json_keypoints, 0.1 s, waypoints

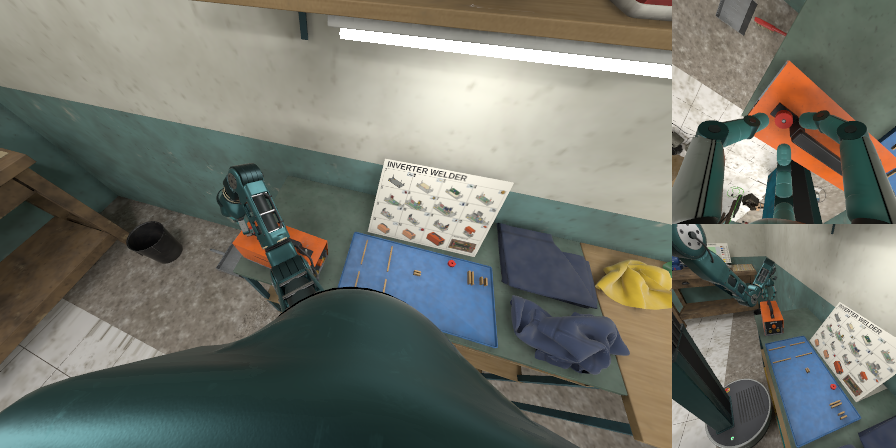R 435 372 179, 0 1 -100, -4 -100 -1, 42, tips 0 -29 152, 26 15 152, -25 14 152. Base. Camera 98 13 804, 53 10 -84, 19 -98 0
{"arm": {"points": [435.3, 371.3, 299.5, 436.5, 402.8, 179.7, 434.1, 341.1, 179.3], "thumb": [0.0, -29.2, 152.3], "index": [25.6, 14.8, 152.3], "middle": [-24.9, 14.4, 152.2]}, "base": [0.0, 0.0, 0.000]}

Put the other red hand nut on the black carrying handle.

{"arm": {"points": [435.6, 371.5, 308.3, 436.8, 402.8, 188.5, 434.0, 341.3, 188.2], "thumb": [0.0, -29.3, 152.3], "index": [25.7, 14.9, 152.3], "middle": [-24.2, 14.0, 152.1]}, "base": [0.0, 0.0, 0.001]}
